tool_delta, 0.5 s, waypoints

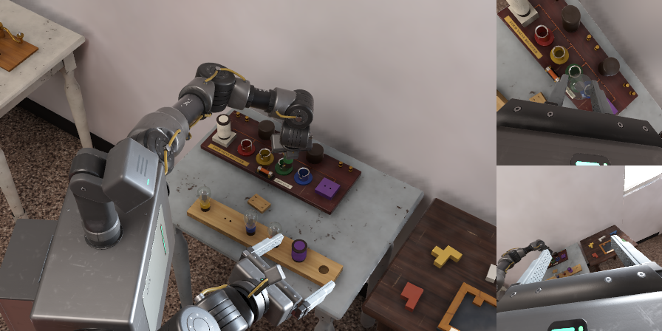R 73 1077 696, 66 32 68, 69 12 -72, 110. L 94 1646 1462, -4 86 50, 100 0 7, 40. Base. Camera 1798, -1 76 65, 100 1 0

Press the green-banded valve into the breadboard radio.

R500500500 L523492533511500482495 B500500500
